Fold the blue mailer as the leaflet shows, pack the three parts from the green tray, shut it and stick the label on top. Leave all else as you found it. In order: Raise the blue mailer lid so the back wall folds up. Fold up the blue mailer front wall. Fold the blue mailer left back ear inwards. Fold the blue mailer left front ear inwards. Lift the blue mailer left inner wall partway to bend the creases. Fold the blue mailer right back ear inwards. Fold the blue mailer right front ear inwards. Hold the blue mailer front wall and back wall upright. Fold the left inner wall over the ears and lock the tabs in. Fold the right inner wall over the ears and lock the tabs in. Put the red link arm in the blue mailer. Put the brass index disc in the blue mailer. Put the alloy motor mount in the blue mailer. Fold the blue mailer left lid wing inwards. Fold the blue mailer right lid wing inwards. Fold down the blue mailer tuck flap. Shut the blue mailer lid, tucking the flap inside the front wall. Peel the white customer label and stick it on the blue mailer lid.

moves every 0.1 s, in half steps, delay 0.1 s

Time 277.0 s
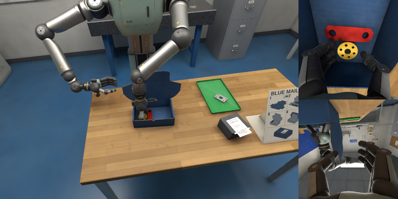C546 R438677452599509506494500600051t500465645i523534647m500533647r477534647e343603495 L482710419500600500505500400064t500542645i523460646m500460647r477461647e538599448

L504404504
L512398503
L524404503502504500500t500502499i500498500m500499500r500498500e529430497
Re502502496 L556436504502508500500m500498500e548440503
L586468504500512500500t500502500r500498500
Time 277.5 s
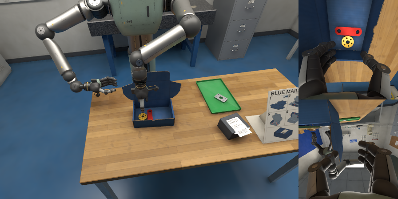C546 R438676452599509506494500600051t500465645i523534647m500533647r477534647e343603495 L485683419500600499503499400065t500542645i523460646m500460647r477460647e546583446

L602488506500514500500t500501500
L606498506502516500500
L608502506502516498500
L604502506500516500500
L604502506500516500500
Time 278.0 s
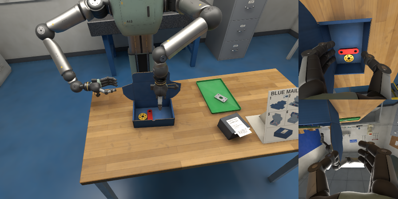C546 R438677452599509506494500600051t500465645i523534647m500533647r477534647e343603495 L513682419500600500489500401068t500544645i523459646m500458647r477459647e569577451

L604502506500514500500
L608502506500514500500e562490537
L606504506500516498500e560488539
L604502506500516498500e558492541
L604502506500514500500e554492542
